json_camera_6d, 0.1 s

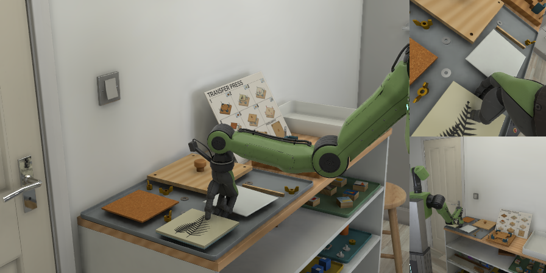R 19 219 1679, -33 92 -19, 49 34 80, 27, tips 15 29 124, 24 70 126, 6 71 125, -10 40 66. Base. Camera 766, -2 -95 -31
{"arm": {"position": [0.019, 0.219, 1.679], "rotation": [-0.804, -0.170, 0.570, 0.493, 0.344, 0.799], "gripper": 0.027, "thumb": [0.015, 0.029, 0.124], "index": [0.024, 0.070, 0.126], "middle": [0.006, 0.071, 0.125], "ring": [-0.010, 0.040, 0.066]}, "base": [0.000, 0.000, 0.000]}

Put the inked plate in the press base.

{"arm": {"position": [0.019, 0.220, 1.678], "rotation": [-0.804, -0.171, 0.569, 0.493, 0.342, 0.800], "gripper": 0.010, "thumb": [0.015, 0.034, 0.123], "index": [0.024, 0.065, 0.125], "middle": [0.006, 0.069, 0.124], "ring": [-0.010, 0.040, 0.063]}, "base": [0.000, 0.000, 0.000]}
